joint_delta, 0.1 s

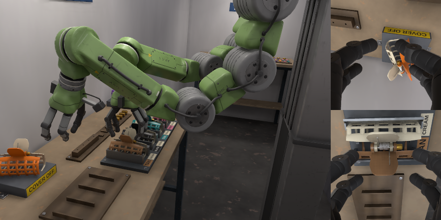R joints -46 15 41 52 128 137 -6, 434 169 957, 0 1 -100, -100 0 0, 65, tips 18 -40 147, 18 41 147, -18 40 147, -18 -40 147. L joints 25 4 36 86 142 143 20, 547 332 1019, 35 -16 -92, 0 98 -17, 20, tips 19 18 147, 18 -18 147, -18 -40 147, -18 41 147. Torso joints 788. Base. Camera 127 899 1333, 23 -91 -35, -96 -26 4

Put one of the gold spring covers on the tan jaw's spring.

R520486553486462552441499t500499500i500500500m500499500r500500500 L499500500500500500501499t500500500i500500500m500500500r500500500 B500500500
